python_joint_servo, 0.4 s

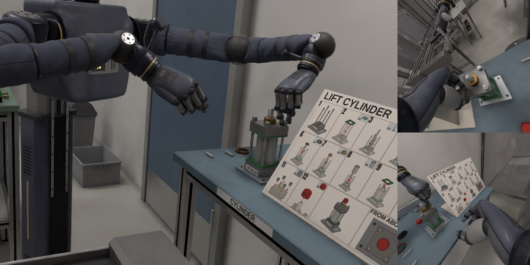R joints 77 55 -74 132 48 -59 110, 495 -64 205, 12 70 -71, 99 -17 0, 11, tips 15 28 124, 15 65 125, 6 43 74, -10 40 66, -21 39 60. L joints 86 26 -72 50 113 -93 -82, 632 161 168, 5 -1 -100, 29 96 0, 3, tips 14 -34 124, 16 -58 126, 7 -45 62, -10 -43 56, -22 -42 51. Torso joints 677. Base. Camera 1055 -956 427, -51 82 -26, 84 54 9
right.servo_j([1.337, 0.961, -1.288, 2.301, 0.829, -1.023, 1.912])
right.gripper.move(0.011)
right.move_thumb(0.015, 0.028, 0.124)
right.move_index(0.015, 0.065, 0.125)
right.move_middle(0.006, 0.043, 0.074)
right.move_ring(-0.010, 0.040, 0.066)
right.move_little(-0.021, 0.039, 0.060)
left.servo_j([1.507, 0.459, -1.258, 0.868, 1.975, -1.621, -1.432])
left.gripper.move(0.003)
left.move_thumb(0.014, -0.034, 0.124)
left.move_index(0.016, -0.058, 0.126)
left.move_middle(0.007, -0.045, 0.062)
left.move_ring(-0.010, -0.043, 0.056)
left.move_little(-0.022, -0.042, 0.051)
torso.move(0.677)
base.move(0.000, 0.000, 0.000)

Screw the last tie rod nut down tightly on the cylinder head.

right.servo_j([1.337, 0.960, -1.288, 2.300, 0.829, -1.023, 1.912])
right.gripper.move(0.012)
right.move_middle(0.007, 0.043, 0.073)
right.move_little(-0.022, 0.039, 0.060)
left.servo_j([1.480, 0.710, -1.299, 1.381, 1.690, -1.155, -0.452])
left.gripper.move(0.010)
left.move_thumb(0.014, -0.029, 0.124)
left.move_index(0.015, -0.062, 0.125)
left.move_ring(-0.010, -0.044, 0.055)
left.move_little(-0.021, -0.042, 0.051)
